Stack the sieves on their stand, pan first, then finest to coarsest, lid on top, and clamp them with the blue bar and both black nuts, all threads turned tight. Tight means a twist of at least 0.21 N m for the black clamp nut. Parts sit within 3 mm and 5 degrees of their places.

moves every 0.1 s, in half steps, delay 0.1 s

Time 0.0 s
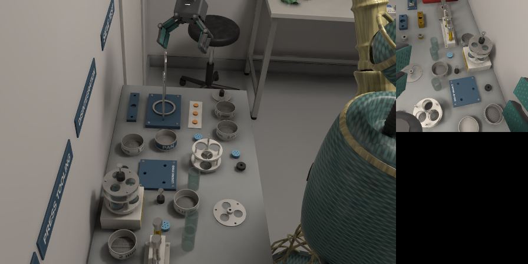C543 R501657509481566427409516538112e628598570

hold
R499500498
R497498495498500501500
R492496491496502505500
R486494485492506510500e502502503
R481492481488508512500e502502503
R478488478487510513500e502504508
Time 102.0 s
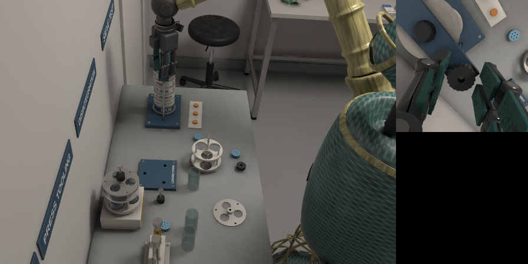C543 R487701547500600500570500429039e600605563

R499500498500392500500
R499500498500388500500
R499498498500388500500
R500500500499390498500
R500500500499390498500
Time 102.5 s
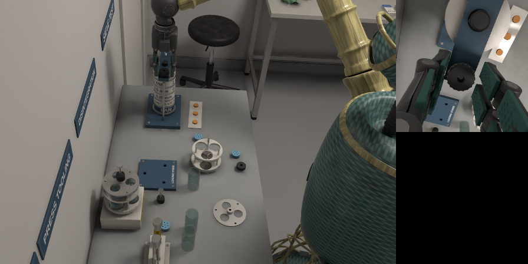C543 R487701548500600500597500524039e600617579

R499500498498390501500
R499500498498390501500
R502500499500390500500
R499500498500388500500
R499500498499388498500
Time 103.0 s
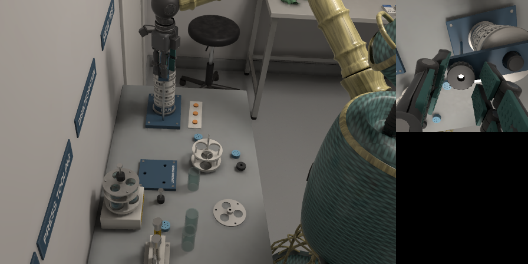C543 R487701547500600500528500596039e599629590

R500500500499390498500
R500500500500392500500
R502500499500394500500
R501500497500394500500
R499500498499394498500
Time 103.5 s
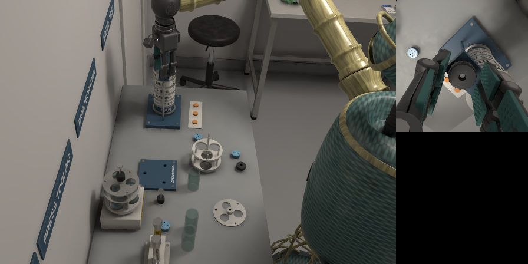C543 R487701547500600500433499575039e597639596

R499500498499394498500
R499500498498394501500
R500500500498394501500
R500500500500394500500
R499500498500394500500
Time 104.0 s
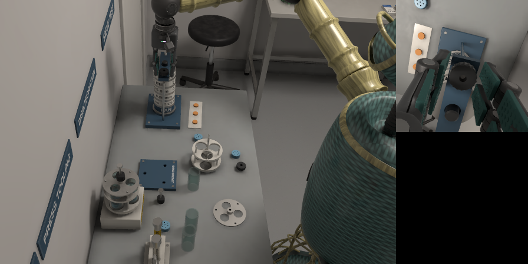C543 R487701548500600500400500495039e595646600

R501500497500394500500
R500500500500394500500
R500500500502396499500
R500500500500394500500
R499500498500392500500
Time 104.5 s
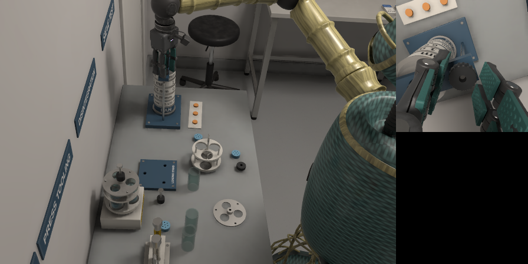C543 R487701547500600500460500409039e593655603

R500500500500402500500
R499500498500410500500
R501498497500438500500
R502500499502472499500
hold
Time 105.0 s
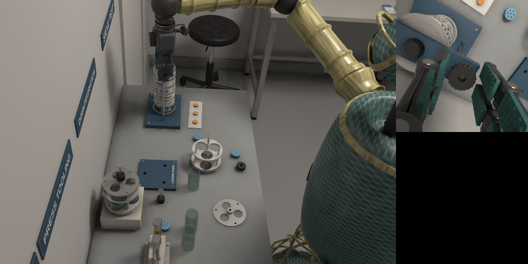C543 R487701548500600500524500403039e592659604

R499500498500500500461
hold
hold
hold
hold
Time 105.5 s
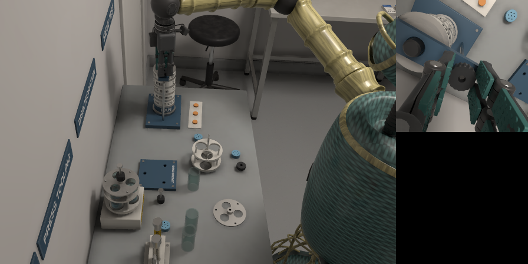C543 R487702547500600500524500403028e592659604

hold
R500500500500534500500
R500500500500570500500e503490498
R500500500500592500500
R500500500500602500500
R500500500500606500500
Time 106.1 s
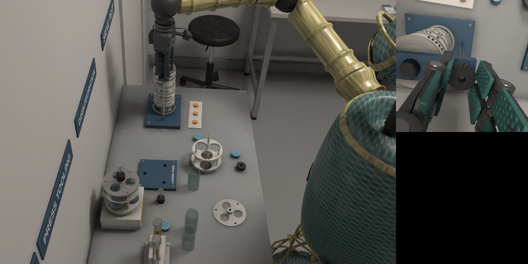C543 R487702547500600500462500408028e593655603

R500500500500606500500
R500500500500606500500
R500500500500606500500
R500500500500606500500
R500500500500606500500e507476491
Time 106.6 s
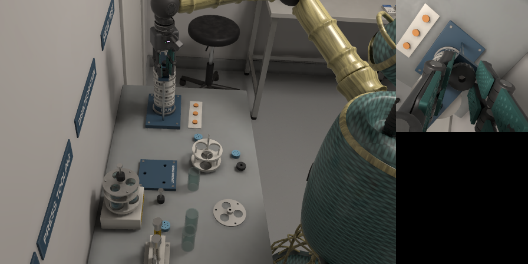C543 R487702547500600500402500481028e595648600

R501500502502608499500
R501500502502606499500
R503500501502604499500
R503500501502606499500
R503500501502606499500
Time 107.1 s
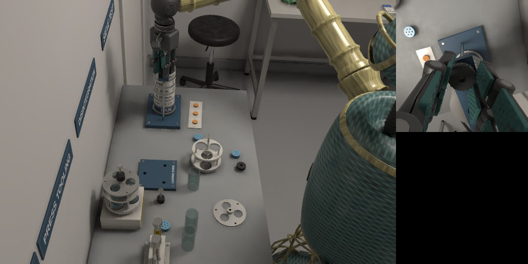C543 R487702547500600499424500565028e596641597

R503502501502606499500
R503502501502608499500
R503502501502610499500
R503502501502610499500
R503502501501612497500
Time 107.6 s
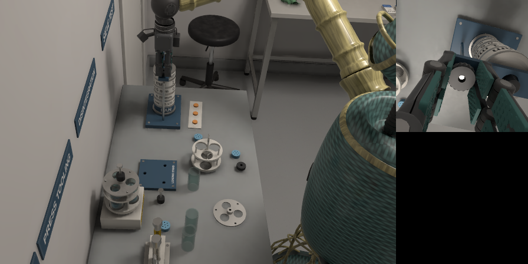C543 R487701547499600500515501599028e598631592

R502502499501612497500
R502502499502610499500
R502502499502610499500
R503502501502612499500
R502502499501612497500
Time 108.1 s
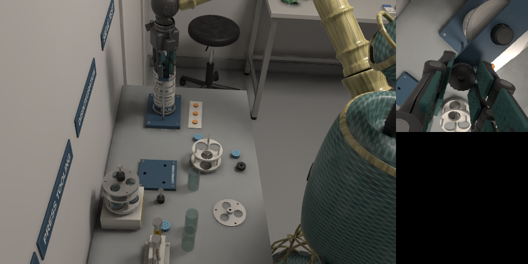C543 R487701547499600499596501527028e600617580

R502502499501612497500
R502502499501612497500
R502502499502612496500
R502504499502606496500
R502504499501596497500
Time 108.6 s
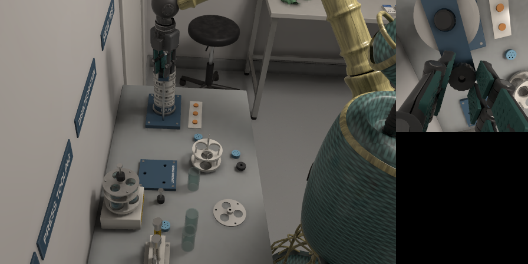C543 R487701547499600499578500438028e600608568

R503504501501560497511
R503502501501492497500
R500500500502434499500
R500500500500404500500
R499500498499392498500
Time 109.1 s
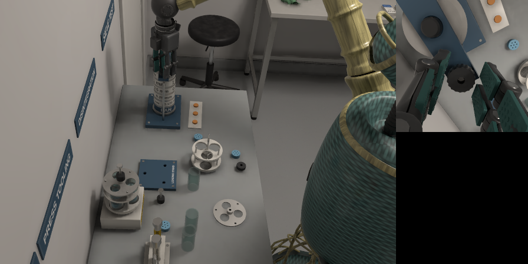C543 R487702548500600500576500436039e600605564

R499500498499388498500
R499500498500388500500
R500500500498390501500
R500500500498388501500
R500500500500390500500
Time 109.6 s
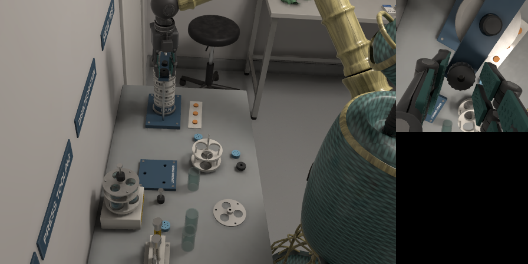C543 R487702548500600500594500534039e600618580

R499500498500390500500
R501500497500388500500
R500500500500388500500
R500500500499388498500
R499500498499390498500
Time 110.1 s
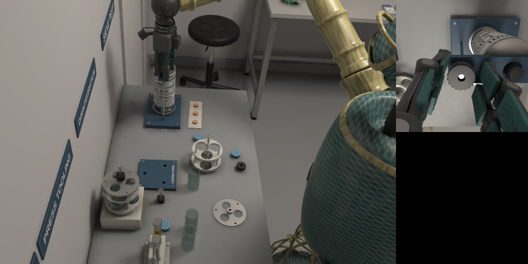C543 R487702548500600500518500598039e599629590

R499500498500392500500
R500500500500394500500
R502500499499396498500
R501500497499394498500
R499500498498392501500
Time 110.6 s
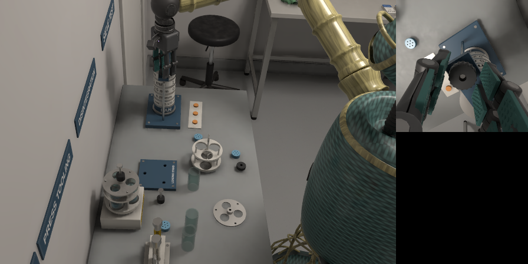C543 R487702547500600500420500560039e596641597

R500500500498394501500
R500500500500396500500
R499500498500394500500
R499500498500394500500
R502500499500394500500
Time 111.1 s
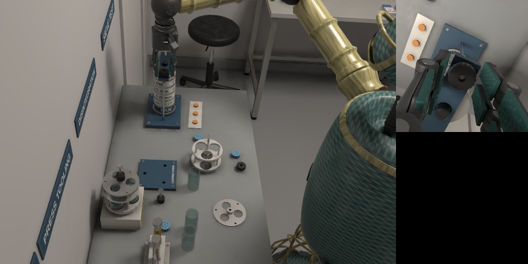C543 R487702547500600500403500475039e595648601

R500500500500394500500
R500500500500394500500
R499500498500394500500
R499500498502394499500e490530506
R499498498502400499500
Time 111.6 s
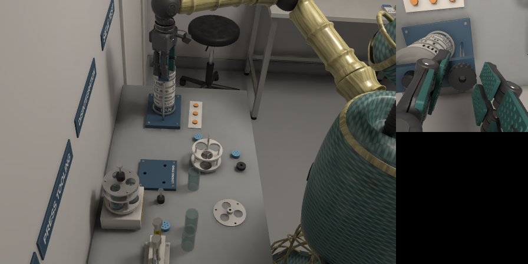C543 R487702548500600500477500403039e593657603

R500500500500410500500
R502500499500438500500
R502500499500472500500
R499500498
R499500498500500500461
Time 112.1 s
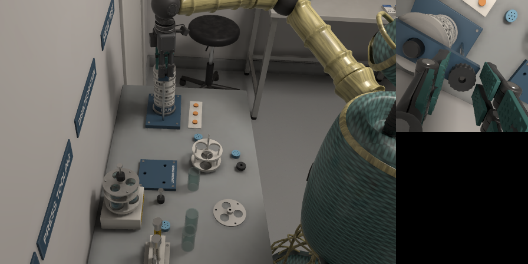C543 R487702548500600500525500403039e592660604

hold
hold
hold
hold
hold
R500500500500534500500
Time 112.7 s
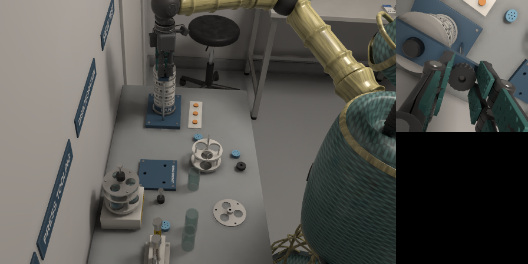C543 R487702547500600500524500403029e592660604

R500500500500570500500
R500500500500592500500
R500500500500602500500
R500500500500604500500
R500500500500606500500e506480494
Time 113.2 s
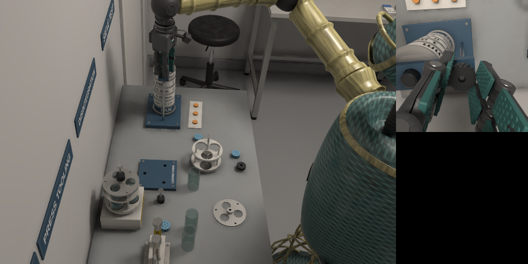C543 R487702547500600500445500417029e593654602

R500500500500606500500
R500500500500608500500
R500500500500606500500
R500500500500606500500
R500500500500606500500
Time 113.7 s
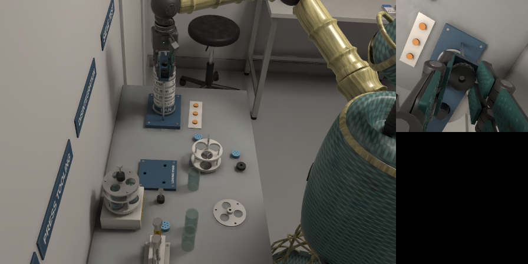C543 R487702547500600500400500501029e595647600

R501500502500606500500
R501500502502606499500
R503500501502606499500
R503500501502606499500
R503500501502606499500
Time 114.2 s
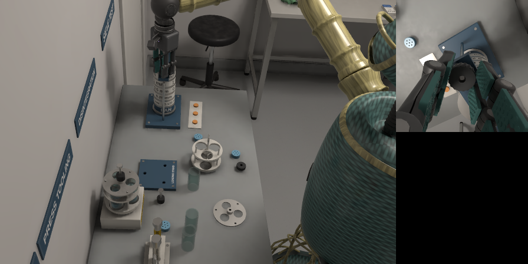C543 R487702547500600500446500584029e597638595

R503500501502606499500e505470481
R503502501502606499500
R503502501502608499500
R503502501502608499500
R503502501502610499500
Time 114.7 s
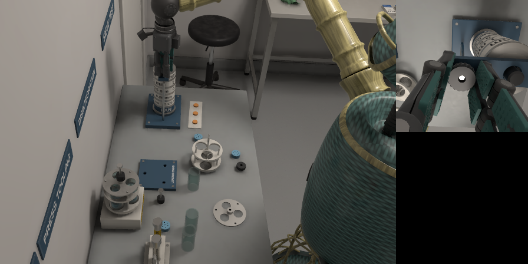C543 R487702547499600500542501591029e599629589

R503502501501612497500
R503502501501612497500
R502502499502612499500
R502502499502612499500
R502502499502612499500
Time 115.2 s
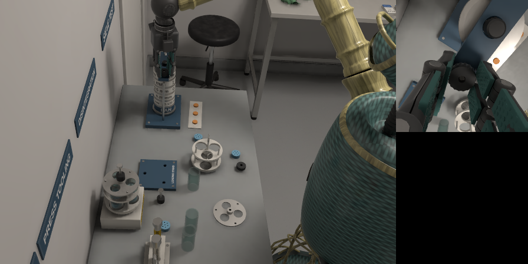C543 R487702547499600499598501519029e600619581

R502502499501612497500
R502502499501612497500
R502502499501608497500
R502502499502596496500
R502502499502576496500
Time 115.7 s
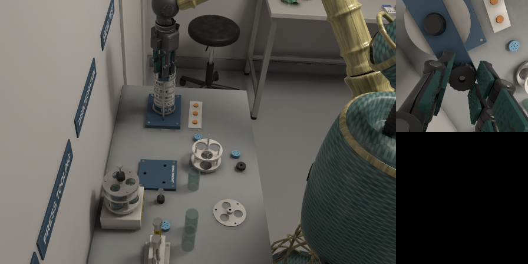C543 R487702547499600499567500426029e600607567

R503502501501542497500
hold
hold
R502502499501500497515
hold
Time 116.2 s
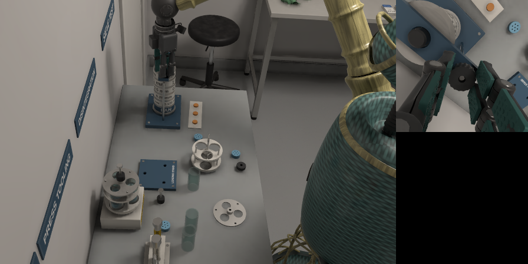C543 R487702547499600500545500411029e600603560

hold
R500500500500498500500
hold
R500484500
R500464500
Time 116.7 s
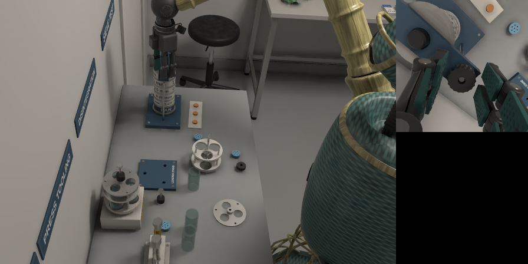C543 R487701548500600500545500411044e600603560

R508458493500490500500
R518468483500478500500
R536480467500456500500
R555490451500434500500
R569498440499418498500
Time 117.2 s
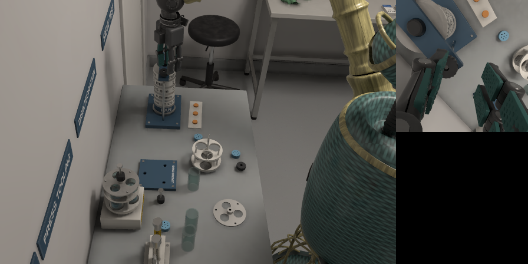C543 R493694542500600500566501425044e605601561

R572506438499408498514
R569514440499406498500
R568516443499404498500
R567518444497404499500
R564522448497404499500
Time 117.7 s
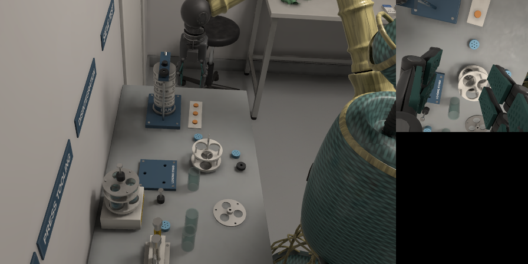C543 R513697525499600501599501510058e617606576

R561526450499404498500
R559526451499404498500
R559528451499404498500
R559530455499404498500
R558534456499404498500
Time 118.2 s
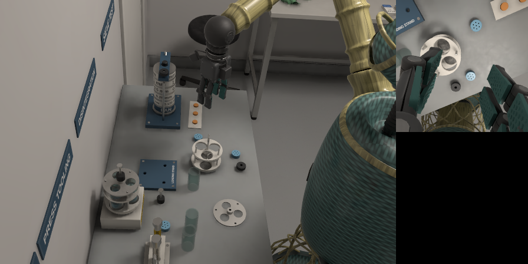C543 R530704512499600501553500585058e618615587

R558538456499404498500e480546537
R558542456499404498500e477548535
R557546459499404498500
R556550462499404498500
R555556463499404498500
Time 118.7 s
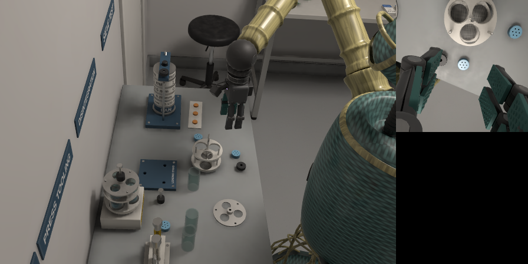C543 R545716500499600501465499594058e612627595

R551568469499404498500
R547578477499406498500
R535584484499410498500e452570522
R520588490499418498500
R507578496499440498500
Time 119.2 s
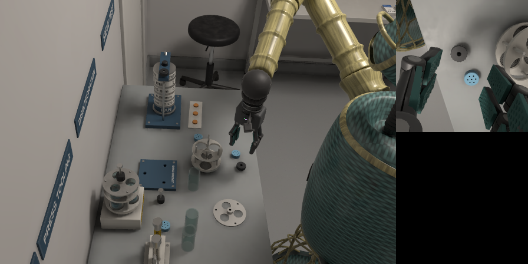C543 R556738495500600500406500535058e599643600

R501558497499468498500
R501532497500488500500
R502510499
hold
hold
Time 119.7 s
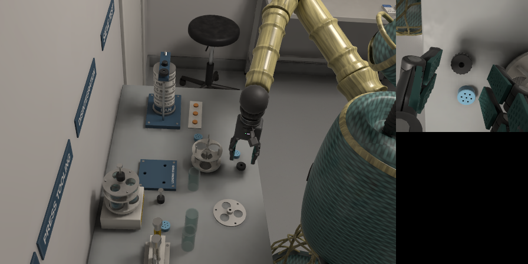C543 R556746494500600500402500520058e595648600

R500516500
R499534498
R501542497
R501540497
R502536499
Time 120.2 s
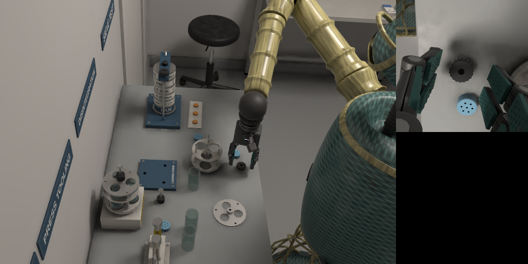C543 R556753494500600500402500520058e592650600

R500528500
R500516500
hold
hold
hold
R500500500500500500460
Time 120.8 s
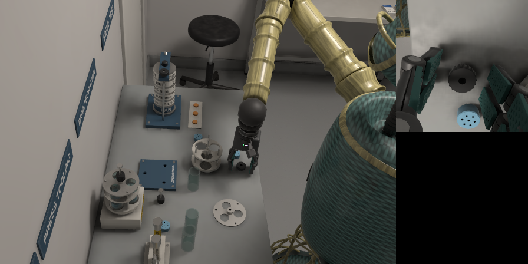C543 R556758494500600500402500520058e589653599

R500500500500500500460
R500500500500500500460
R499500498500500500463
Re499508505
hold
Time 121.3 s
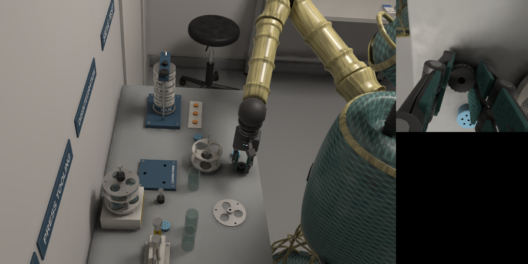C543 R556758494500600500402500520029e589653599

R500496500
R500476500
R499454503500498500500
R500436516500488500500
R497426534500478500500
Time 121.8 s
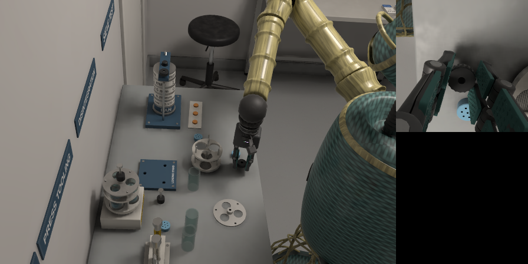C543 R556751495500600500402500519029e595650601

R491420552499472498500
R484418563499468498500e583502541
R474420565502464499500e571508537
R466422567502462499500
R457426565502460499500
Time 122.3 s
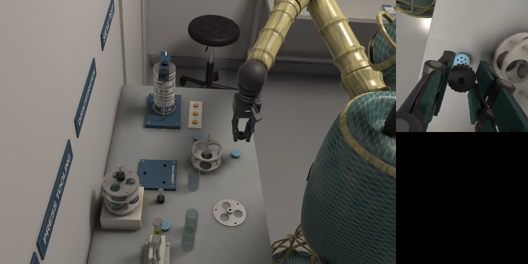C543 R552729510500600499401500489029e616650611

R452430564503460501500
R446432565503458501500
R442434563500456500500
R439436562500456500500
R435440562503456501500
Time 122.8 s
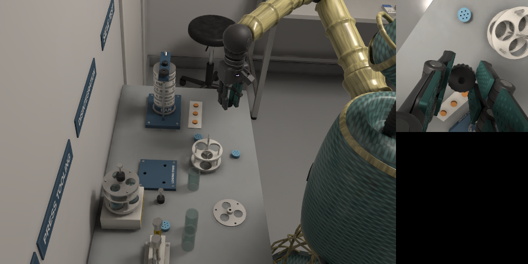C543 R538710528500600499412500452029e622652614

R432444562503456501500
R429446561501454502500e478512499
R428450562501456502500
R424454564503456501500
R423458562503456501500
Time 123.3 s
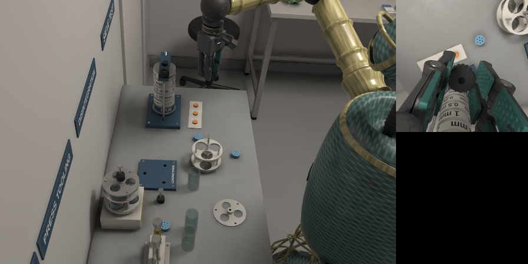C543 R520696545500600499440499420029e617653613

R420462562501458502500
R421468566501460502500
R420474569503460501500
R418478570503462501500
R420488569501464502500
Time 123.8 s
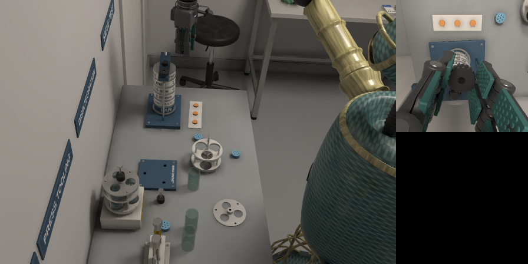C543 R499686564501600499475499403029e606654609

R426500568501468502500
R436514564503472501500
R454526544503480501500
R476532522502488503500
R492522507
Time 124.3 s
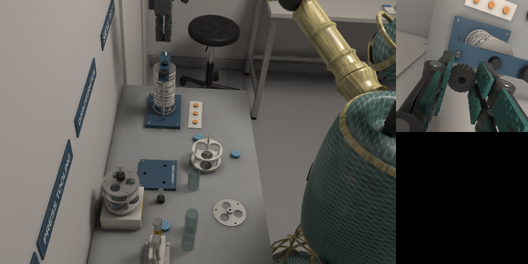C543 R484688579501600499498499400029e597657606

R498508501501498502500
hold
hold
hold
hold
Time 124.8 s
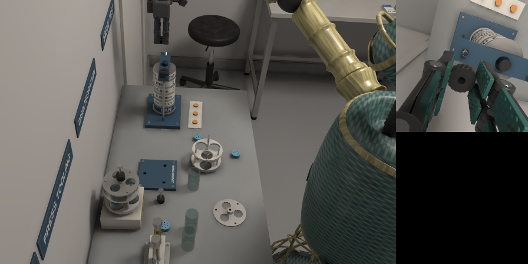C543 R483691580500600500501500400029e597659607

R513518499
R525536499
R522538501e519524519
R510530501
R501524497
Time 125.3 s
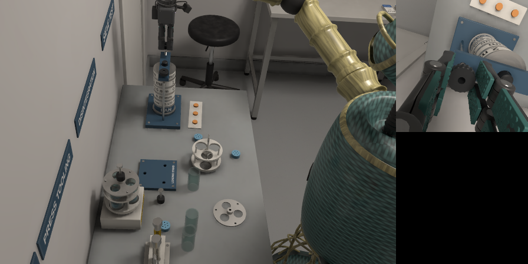C543 R487697580499600500501500400029e601662610

R501518497
hold
hold
hold
hold
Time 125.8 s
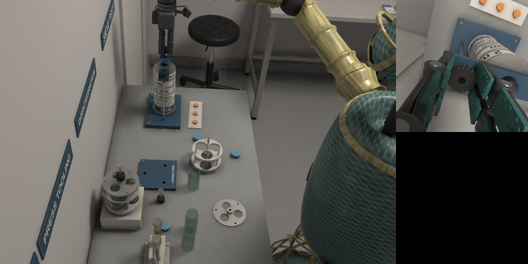C543 R487701580500600500501500400029e601664611

hold
R500506500
R500512500500506500500
R500510500500534500500
R500506500502566499500
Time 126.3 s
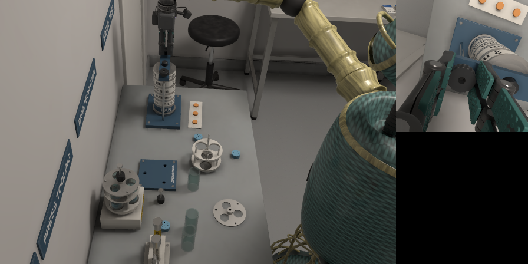C543 R487702580499600500497500400029e601664611

R498506501502588499500
R498506501500598500500
R498506501500604500500
R498506501502606499500e502488496
R499506503500608500500
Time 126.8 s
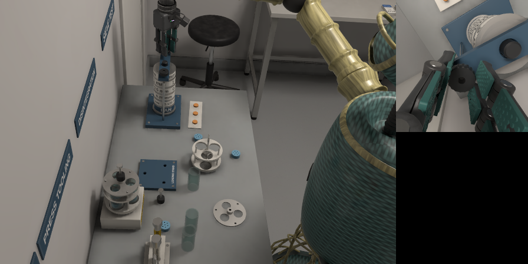C543 R487702580499600500423499437028e602660610

R501506502500608500500
R501506502501606497500
R501506502499608498500
R501506502500608500500
R501506502502608499500
